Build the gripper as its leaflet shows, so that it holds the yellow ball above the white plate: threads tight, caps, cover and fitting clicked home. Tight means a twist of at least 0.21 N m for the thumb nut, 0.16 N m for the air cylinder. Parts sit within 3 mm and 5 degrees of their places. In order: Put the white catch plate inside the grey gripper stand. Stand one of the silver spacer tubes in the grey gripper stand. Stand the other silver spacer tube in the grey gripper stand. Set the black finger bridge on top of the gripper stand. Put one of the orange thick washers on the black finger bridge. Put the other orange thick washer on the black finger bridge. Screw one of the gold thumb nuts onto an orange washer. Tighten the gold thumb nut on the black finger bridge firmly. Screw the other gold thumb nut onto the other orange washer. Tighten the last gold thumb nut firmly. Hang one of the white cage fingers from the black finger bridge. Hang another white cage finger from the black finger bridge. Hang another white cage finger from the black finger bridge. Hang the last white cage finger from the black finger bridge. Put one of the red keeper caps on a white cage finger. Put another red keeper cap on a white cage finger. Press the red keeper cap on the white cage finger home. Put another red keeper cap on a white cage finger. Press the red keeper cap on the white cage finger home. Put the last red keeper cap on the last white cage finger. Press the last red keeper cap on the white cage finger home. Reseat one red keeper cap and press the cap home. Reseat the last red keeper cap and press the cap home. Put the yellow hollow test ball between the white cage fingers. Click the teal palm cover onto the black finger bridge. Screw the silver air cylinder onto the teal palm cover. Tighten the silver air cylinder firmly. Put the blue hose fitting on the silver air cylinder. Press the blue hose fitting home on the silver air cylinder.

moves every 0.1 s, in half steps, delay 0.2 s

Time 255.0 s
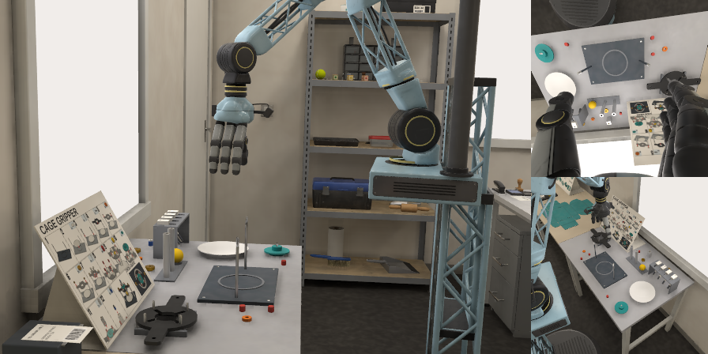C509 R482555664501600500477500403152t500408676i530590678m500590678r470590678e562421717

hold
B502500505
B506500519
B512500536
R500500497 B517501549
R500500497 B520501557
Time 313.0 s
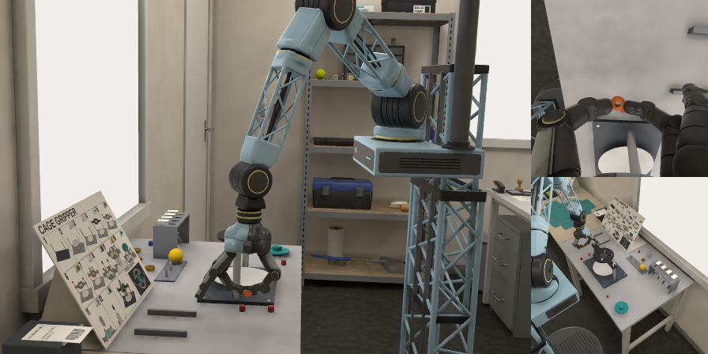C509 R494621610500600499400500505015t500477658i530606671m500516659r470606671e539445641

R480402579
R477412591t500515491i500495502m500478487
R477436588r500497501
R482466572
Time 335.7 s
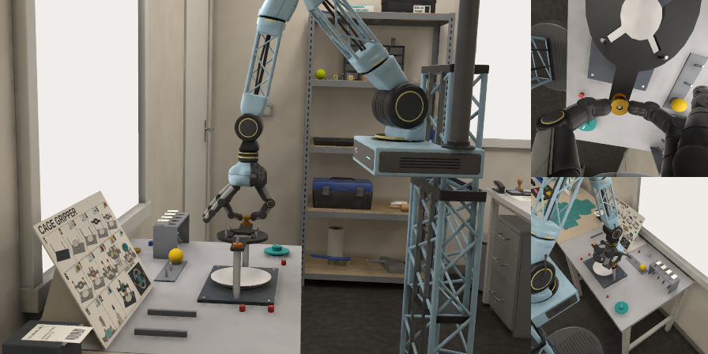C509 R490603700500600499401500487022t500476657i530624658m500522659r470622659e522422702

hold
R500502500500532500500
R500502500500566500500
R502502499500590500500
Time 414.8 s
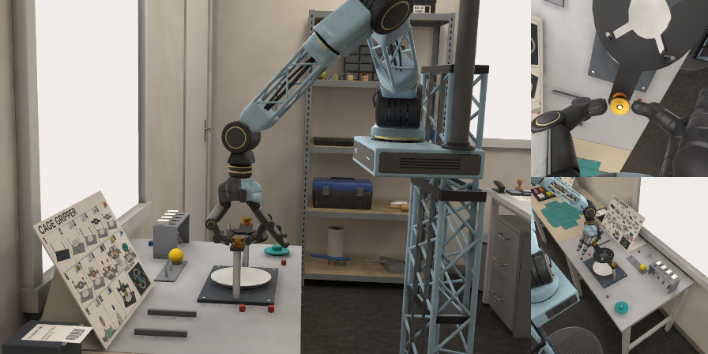C509 R487604636499600501598500520037t500469657i530625656m500529660r470620661e568452620

R501500502500448500500e485486514
R501498502500424500500
R501498502500414500500
R502500503500412500500
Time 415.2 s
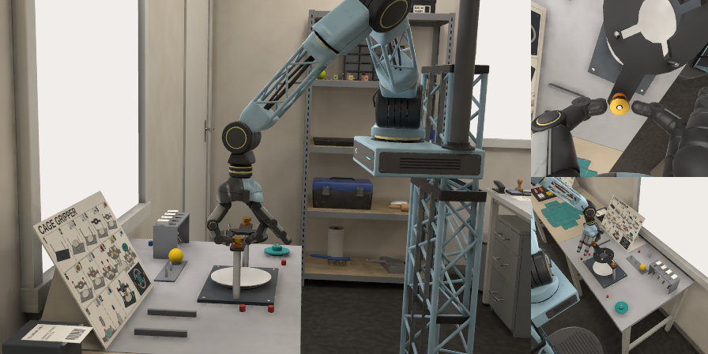C509 R487604636499600501590500544037t500469658i530625657m500529660r470624657e565449623

R501500504500412500500e472474532
R500498503500410500500
R500498500500408500500
R500498503500406500500
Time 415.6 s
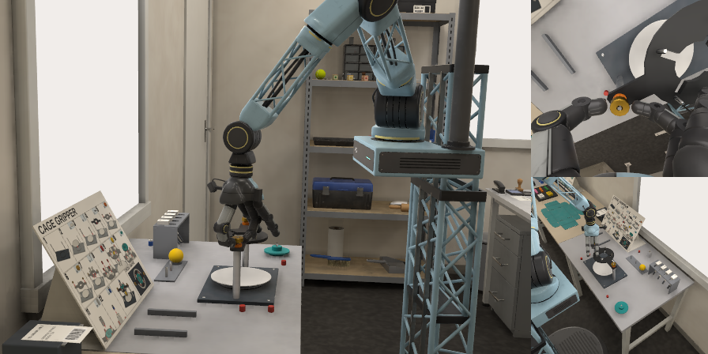C509 R487605637499600500544500590037t500469658i530625657m500529660r470625657e559443630

R498500504500406500500
R500500503500404500500e468480537
R498498501500402500500
R498498501501400502500
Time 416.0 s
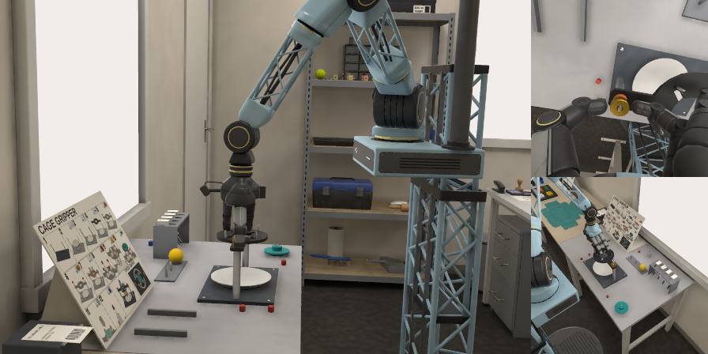C509 R487604637499600499475501597037t500469658i530625657m500529660r470625657e551438639

R498498501500398500500
R500500503502394499500
R498500501500390500500
R498500501500388500500
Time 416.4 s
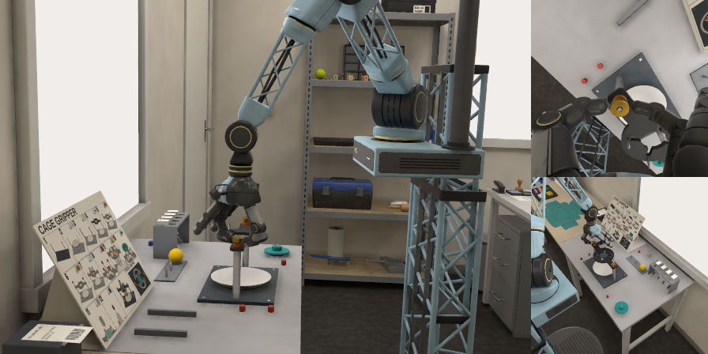C509 R487604637500600499415500553037t500469658i530625657m500529660r470625657e544434648

R497500502500388500500
R498500501500386500500
R499498498500386500500
R500498500502388499500
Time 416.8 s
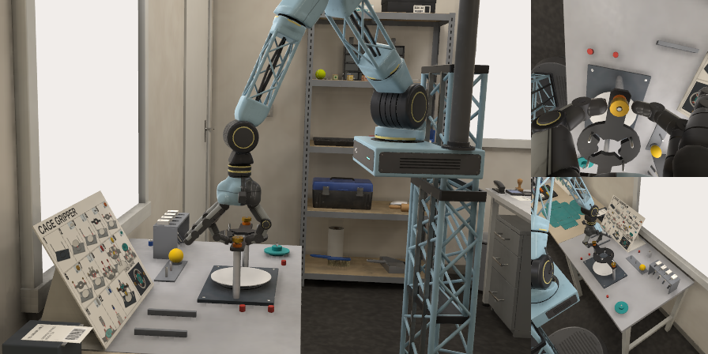C509 R486605637500600500404500471037t500469658i530625657m500529660r470625657e535432659

R500500500502388499500e470498536
R499500498500386500500
R499500498500386500500
R500500500500388500500
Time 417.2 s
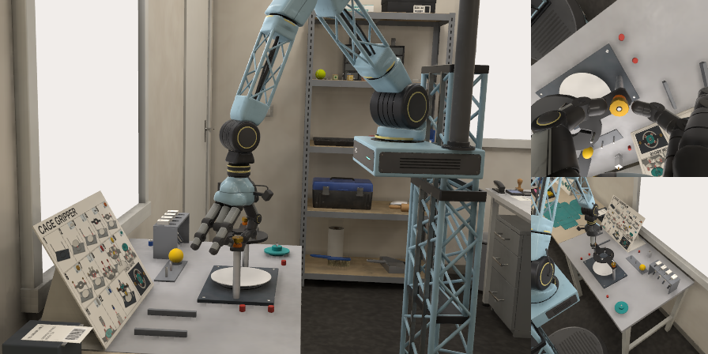C509 R486604637501600500459501409037t500469658i530625657m500529660r470625657e529431667

R500500500500388500500
R500500500500396500500
R500500500500410500500e478506530
R502500499500440500500
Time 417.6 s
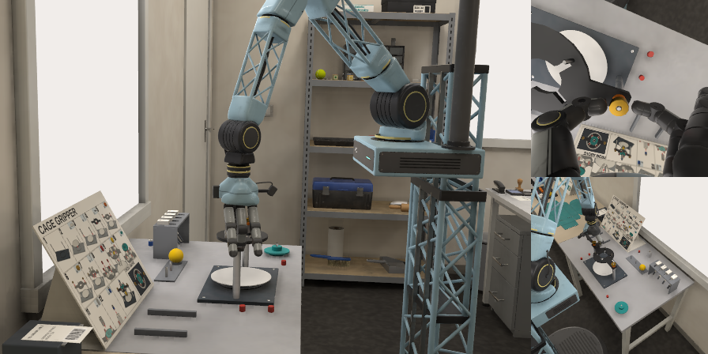C509 R486604637500600501541501409037t500469658i530625657m500529660r470625657e522432676

R502500499500474500500
hold
hold
hold
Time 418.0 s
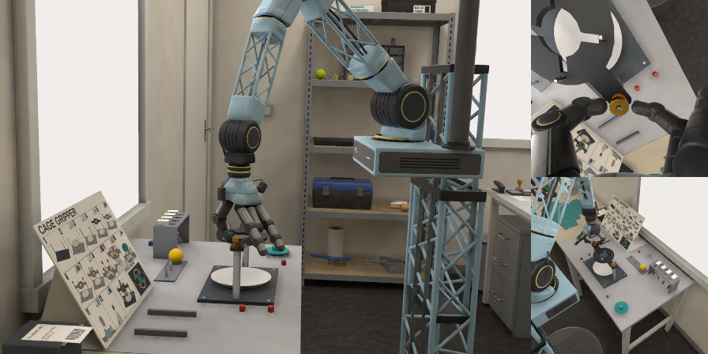C509 R486604637500600501572501430037t500469658i530625657m500529660r470625657e520432679

Rt500504500m500497500
R498500501t500507500m500493500
Rt500510500m500490501
Rt500501499i500499501m500497499r500499501
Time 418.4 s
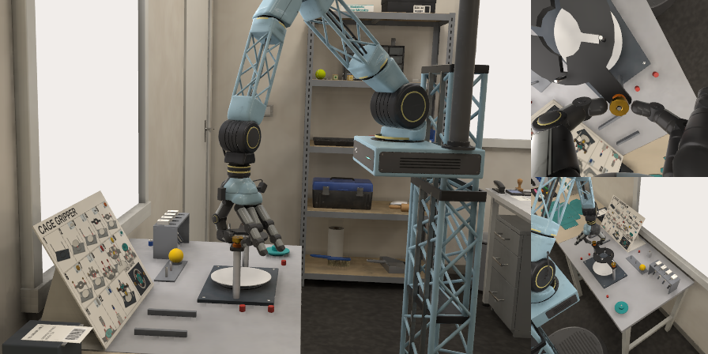C509 R486604637500600501571500430031t500472658i530625657m500526660r470625657e520432679

R500500500t500505496i500496504m500490494r500494505
Rt500511493i500493506m500480488r500493506
Rt500515492i500491507m500476486r500492506
Rt500513493i500491507m500478488r500492506
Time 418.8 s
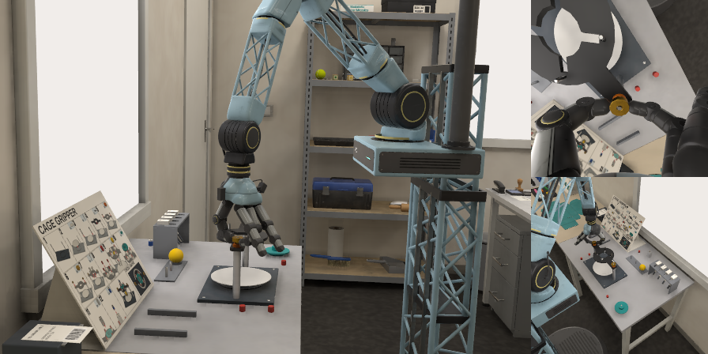C509 R486605637500600501571500429023t500475657i530621660m500522658r470620661e520433679

Rt500516493i500494504m500476487r500492506
Ri500497502r500492505
Rr500492505
Rm500475487r500492505
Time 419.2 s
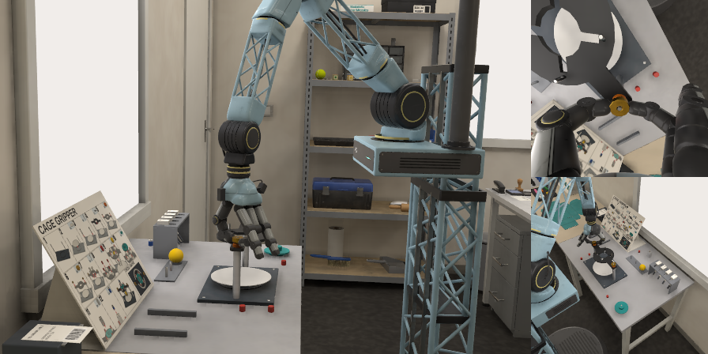C509 R486605637500600501571500429022t500476657i530606671m500522658r470611668e520433679

Ri500503498r500492505
Rr500492505
Ri500503498r500493503
hold
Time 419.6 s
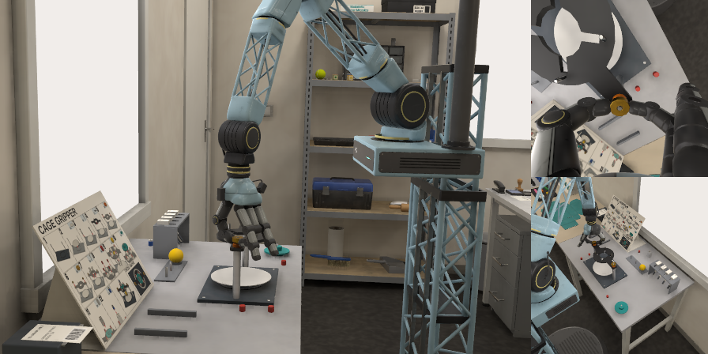C509 R486605637500600501571500429022t500476657i530605672m500522659r470601674e520433679

Ri500506496r500502499
Rr500516491
Ri500506496
Ri500506496r500515490
Ri500506496r500515489
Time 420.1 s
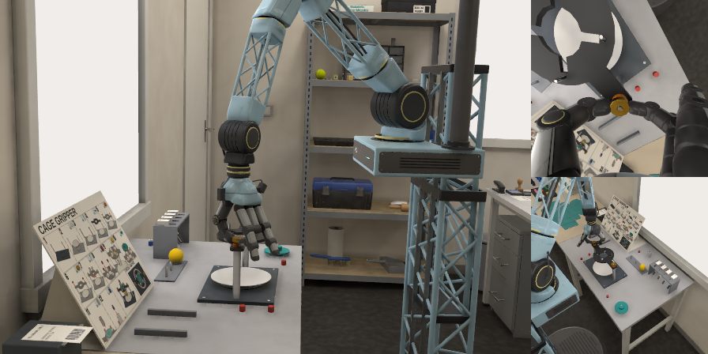C509 R486605637500600501571500429022t500476657i530610669m500522659r470606671e520433679

Ri500506495r500513490
Ri500506495r500509492
Ri500509492
hold
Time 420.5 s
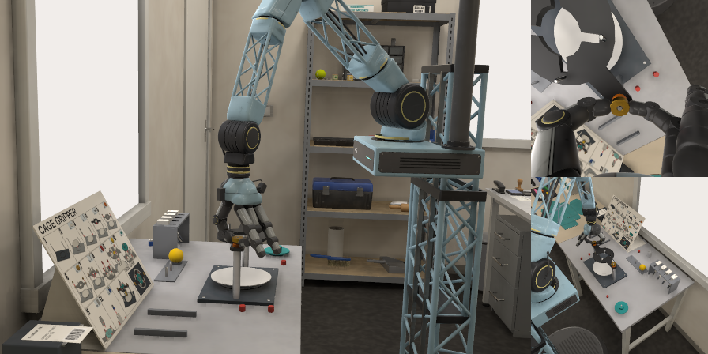C509 R486605637500600501571500429022t500476657i530616664m500522659r470624658e520433679

hold
R500498500500534500500
R500498500500568500500
R501498502500594500500
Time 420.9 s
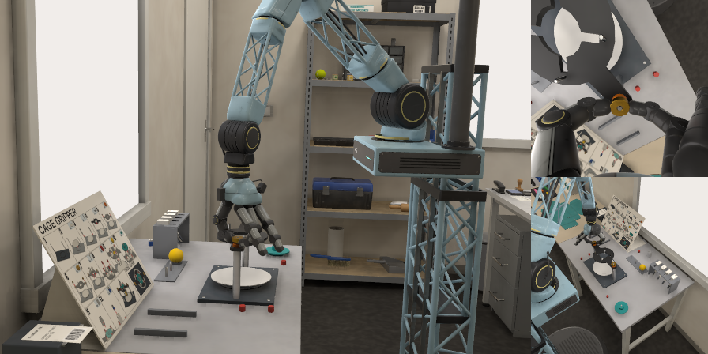C509 R486605637500600500569500428022t500476657i530624657m500522659r470626655e521432678

R501498502500608500500
R501498502500614500500
R501498502500614500500
R503498500500614500500
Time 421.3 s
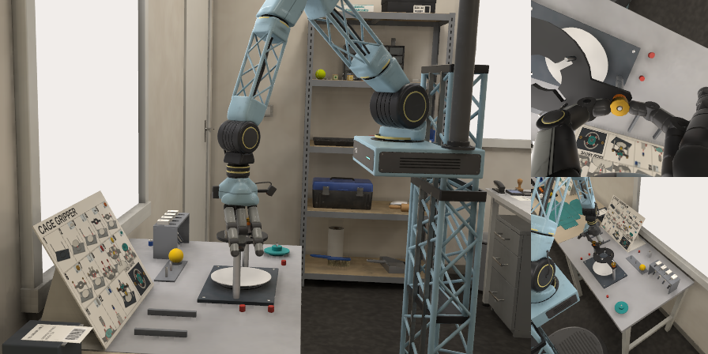C509 R486605637501600500504500400022t500476657i530624657m500522659r470626655e526432670

R503498500500614500500
R502498499500614500500e537502453
R503498498500614500500
R503498498500614500500
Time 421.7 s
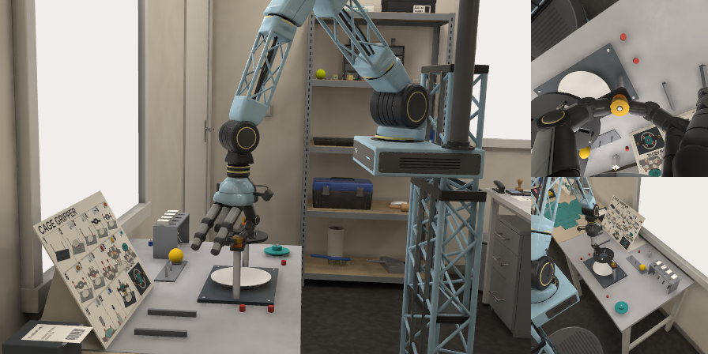C509 R486605638501600500427501432022t500476657i530624657m500522659r470626655e533432661

R502498496500614500500
R502498496500612500500
R502498496500612500500e544512446
R501498494500610500500
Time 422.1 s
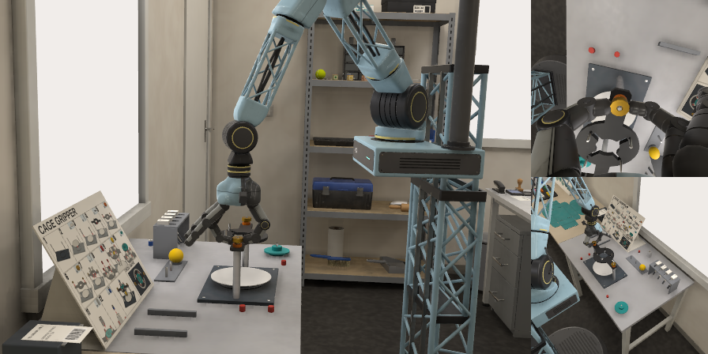C509 R487605638501600499401501510022t500476657i530624657m500522659r470626655e540433652

R501498494501606502500
R499498496501602502500
R499498496500600500500
R498498494500598500500
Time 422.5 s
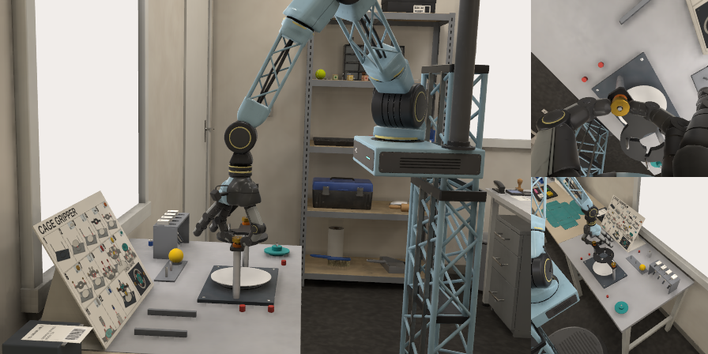C509 R487605637500600499439500579022t500477657i530624657m500522659r470626655e549437642

R498498497500596500500e542528453
R498498497500594500500
R498498497500592500500
R496498498500590500500
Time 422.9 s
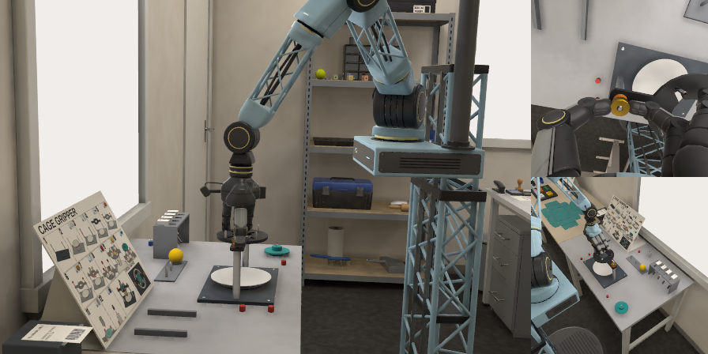C509 R487605637499600500508501600022t500477657i530624657m500522659r470626655e557442632

R496498498500590500500
R496498498500588500500e532532463
R496498498500586500500
R497498500500584500500
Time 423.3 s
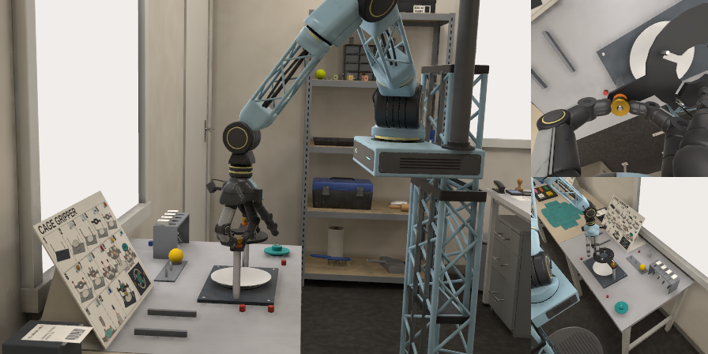C509 R487605636499600500569500572022t500477657i530624657m500522659r470626655e563448625

R497498500500576500500
R497498500500546500500
R498498501500516500500e507508492
hold
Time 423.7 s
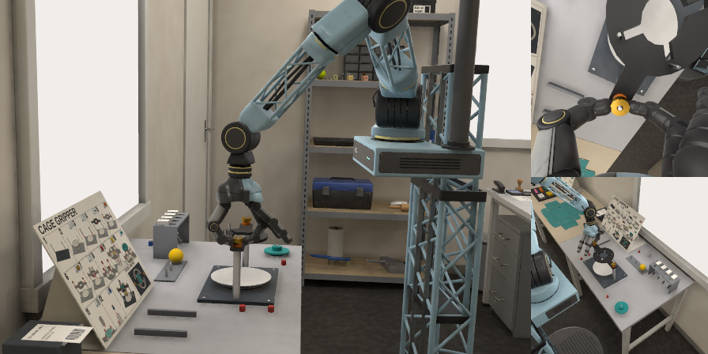C509 R486605636500600501597500522022t500477657i530624657m500522659r470626655e567453620

hold
Rt500511494i500502499m500480490
Rt500504498i500501500m500493497
Rt500499500i500499500m500499500
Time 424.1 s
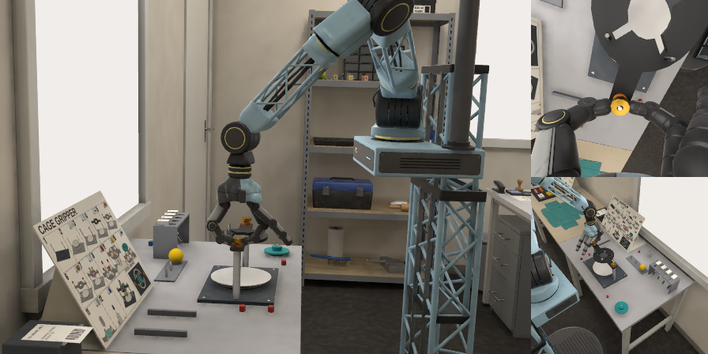C509 R486605636500600501598500519022t500477657i530625657m500522660r470626655e568453620

Rm500499500
Rt500499500i500503497m500499500
R500500500i500504496m500500499
Rt500497499i500504496m500502499
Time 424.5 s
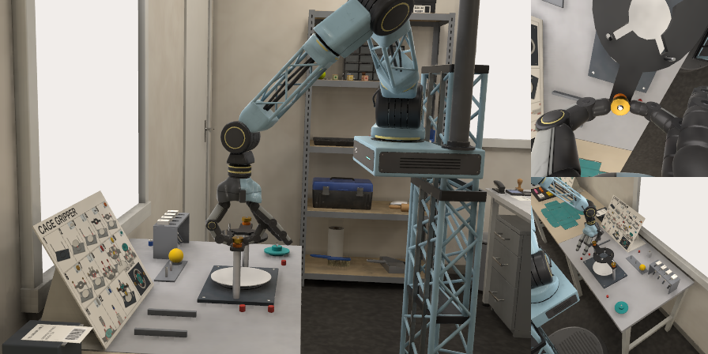C509 R486604636500600501598500520026t500475658i530621660m500524661r470626655e568453620

Rt500493500i500505495m500505499
Rt500494500i500505496r500499501
Rt500497500
Ri500502498m500500501
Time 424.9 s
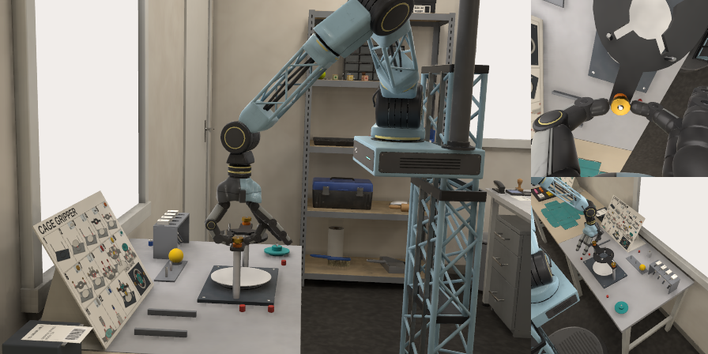C509 R486605636500600501598500520035t500470658i530623659m500529660r470626655e568453620

Rr500499501
Rm500499500
hold
R501498502500494500500
R501500502500466500500
R501500502500436500500
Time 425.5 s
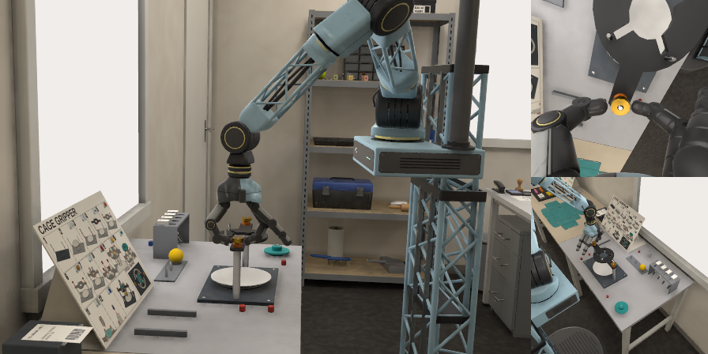C509 R486605636500600501598500521036t500469657i530625657m500528660r470625657e568453620

R501500502500420500500e478474524
R501498502500414500500
R503500500500412500500
R500498500500410500500e474472532
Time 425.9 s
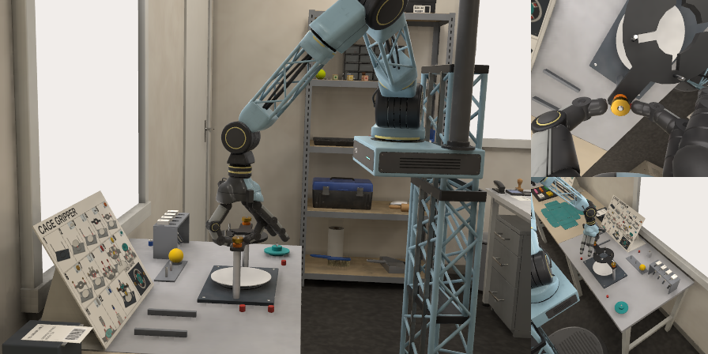C509 R487605636500600500578500563035t500469657i530625657m500528660r470625657e563448625

R500498503500408500500
R501498502500408500500
R500500503500406500500
R500500503500404500500
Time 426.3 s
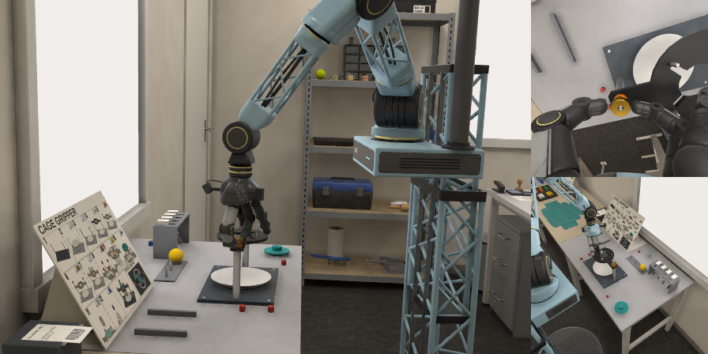C509 R487605636499600500520500598035t500469657i530625657m500528660r470625657e556442633

R501500502500404500500e467478539
R500498503500402500500
R500500503500398500500
R497498502500396500500
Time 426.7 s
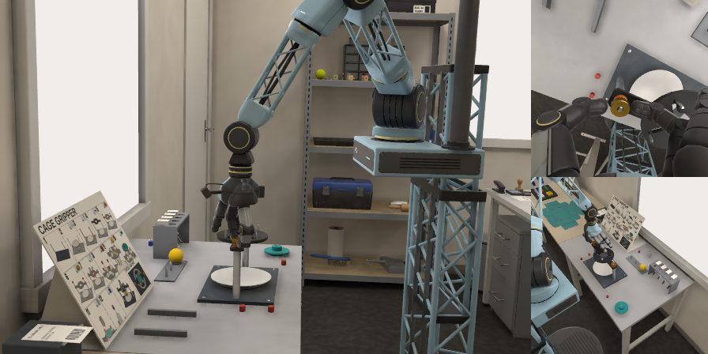C509 R487605637500600500451500587035t500469657i530625657m500528660r470625657e549437641

R498498501500396500500
R500500500500394500500
R498500501500390500500
R498500501500388500500e466492541
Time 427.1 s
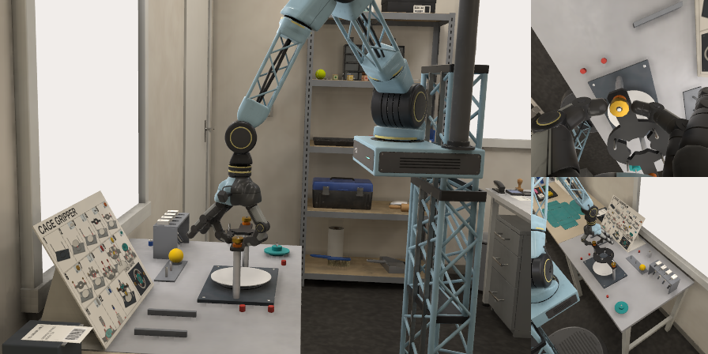C509 R487605637500600499404500527035t500469657i530625657m500528660r470625657e541433652

R498500501500386500500
R499500498500386500500
R497498500502388499500
R498498501502388499500
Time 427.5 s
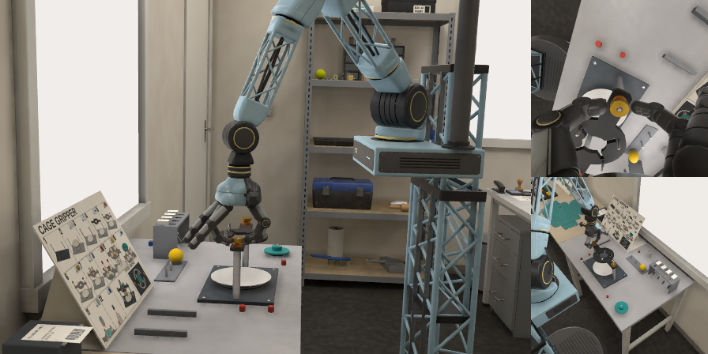C509 R486605637500600500416500445035t500469657i530625657m500528660r470625657e533432661

R500500500500386500500
R499500498500386500500
R500500500500388500500
R502500499500388500500e472504539
